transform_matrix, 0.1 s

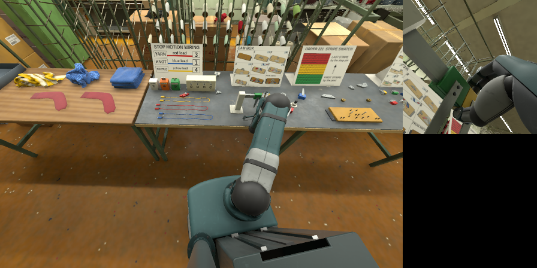R 652 -367 137, 84 -51 -16, 11 -12 99, 34, tips 16 21 124, 21 69 125, 4 71 125. Base. Camera 10 161 758, 55 -9 -83, -16 -99 0
matrix: 0.527 0.113 0.842 0.652 0.849 -0.121 -0.515 -0.367 0.044 0.986 -0.160 0.137; gripper: 0.034; thumb: 0.016 0.021 0.124; index: 0.021 0.069 0.125; middle: 0.004 0.071 0.125
base: 0.000 0.000 0.000

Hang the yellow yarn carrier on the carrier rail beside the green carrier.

matrix: 0.503 0.118 0.856 0.656 0.863 -0.118 -0.491 -0.350 0.043 0.986 -0.161 0.138; gripper: 0.019; thumb: 0.017 0.047 0.117; index: 0.021 0.054 0.121; middle: 0.005 0.061 0.122
